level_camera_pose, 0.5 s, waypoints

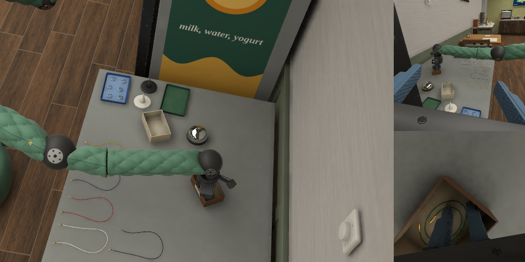R 339 1711 1003, 18 98 -5, -23 -1 -97, 21. L -61 1331 1696, 23 8 -97, -94 27 -20, 110. Camera 1726, 13 79 60, 99 -17 0
R585928501518598495477499403021 L485833674523508403406527480110

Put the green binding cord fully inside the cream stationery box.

R585928501519598495477499403013
